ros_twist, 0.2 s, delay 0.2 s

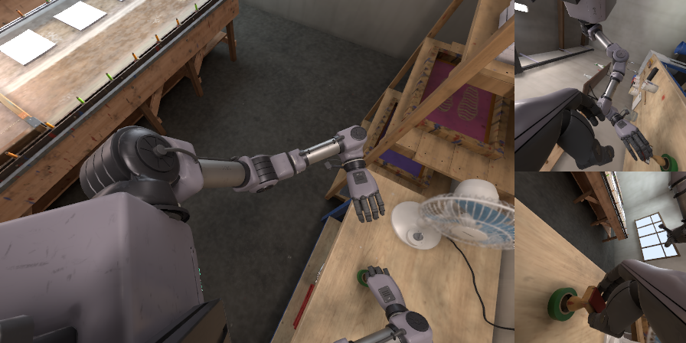R 576 -127 94, 53 10 -84, -21 98 -1, 27, tips 15 25 124, 22 66 126, 5 66 125, -12 59 122, -31 61 110. L 541 95 278, 18 -75 -64, 46 64 -62, 43, tips 15 -18 124, 23 -76 125, 5 -76 125, -13 -76 122, -34 -77 109. Base. Camera 177 57 921, 11 39 -91, 96 -28 0

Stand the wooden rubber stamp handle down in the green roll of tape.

right_twist: {linear: {x: 0.000, y: -0.001, z: -0.046}, angular: {x: 0.00, y: 0.00, z: 0.00}}
right_gripper: {position: 0.012}
right_thumb: {thumb_x: 0.000, thumb_y: 0.000, thumb_z: 0.000}
right_index: {index_x: 0.000, index_y: 0.000, index_z: 0.000}
right_middle: {middle_x: 0.000, middle_y: 0.000, middle_z: 0.000}
right_ring: {ring_x: 0.000, ring_y: 0.000, ring_z: 0.000}
right_little: {little_x: 0.000, little_y: 0.000, little_z: 0.000}
left_twist: {linear: {x: 0.000, y: 0.000, z: 0.000}, angular: {x: 0.00, y: 0.00, z: 0.00}}
left_gripper: {position: 0.043}
left_thumb: {thumb_x: 0.000, thumb_y: 0.000, thumb_z: 0.000}
left_index: {index_x: 0.000, index_y: 0.000, index_z: 0.000}
left_middle: {middle_x: 0.000, middle_y: 0.000, middle_z: 0.000}
left_ring: {ring_x: 0.000, ring_y: 0.000, ring_z: 0.000}
left_little: {little_x: 0.000, little_y: 0.000, little_z: 0.000}
cmd_vel: {linear: {x: 0.000, y: 0.000}, angular: {z: 0.00}}
